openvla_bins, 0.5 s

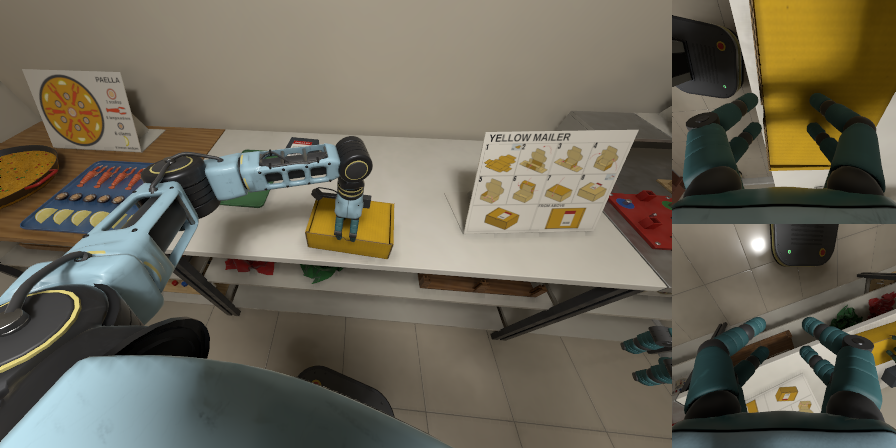R 422 189 289, -23 54 81, -91 -41 2, 36, tips 19 -26 131, 19 26 131, -19 26 131, -19 -26 131. L 33 7 614, 0 60 80, 18 -79 59, 53, tips 19 34 132, 19 -35 131, -19 -34 131, -19 35 131. Base. Head 20 52. Camera 585, 0 -62 -78

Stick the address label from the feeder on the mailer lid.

128 128 128 128 128 128 84 128 128 128 128 128 128 128 128 128 128 128 128 126 112 90 156 133 124 125 128 129 127 128 127 128 128 127 128 128 128 128 128 128 128 128 128
